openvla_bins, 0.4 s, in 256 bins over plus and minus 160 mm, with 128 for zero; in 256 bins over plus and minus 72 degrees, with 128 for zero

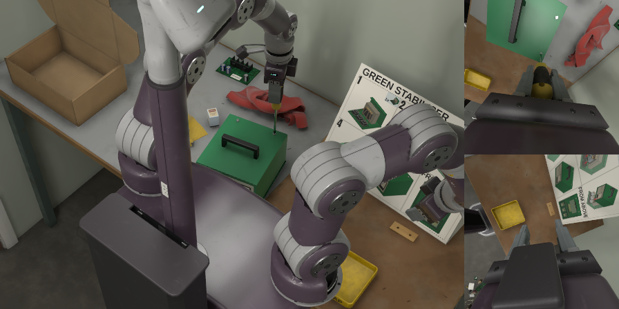R 414 111 1506, -15 21 97, 75 -61 25, 54. L 111 -155 1751, 0 64 77, 24 -74 62, 33. Base. Camera 2313, 0 -65 -76

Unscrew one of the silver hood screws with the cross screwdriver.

128 128 128 128 128 128 147 128 130 127 127 71 60 0 128 128 128
